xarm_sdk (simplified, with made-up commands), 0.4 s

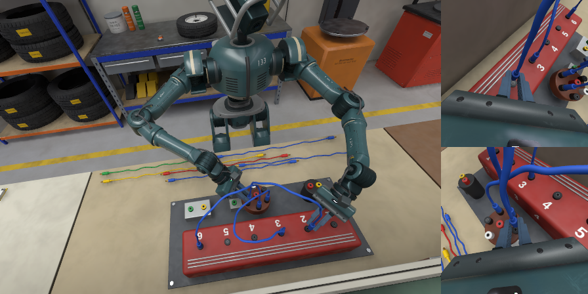R 546 -83 143, 36 61 -70, 86 -50 0, 14. L 683 106 159, 35 -61 -71, -87 -50 0, 14. Base. Camera 870 -172 832, -65 2 -76, 13 99 -8
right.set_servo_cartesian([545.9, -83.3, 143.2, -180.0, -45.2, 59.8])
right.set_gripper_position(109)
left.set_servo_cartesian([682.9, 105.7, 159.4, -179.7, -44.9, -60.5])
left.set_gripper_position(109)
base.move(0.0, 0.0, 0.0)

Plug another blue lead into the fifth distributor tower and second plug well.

right.set_servo_cartesian([545.7, -83.3, 143.3, -180.0, -45.2, 59.8])
right.set_gripper_position(1)
left.set_servo_cartesian([682.8, 105.8, 159.6, -179.7, -44.9, -60.6])
left.set_gripper_position(0)
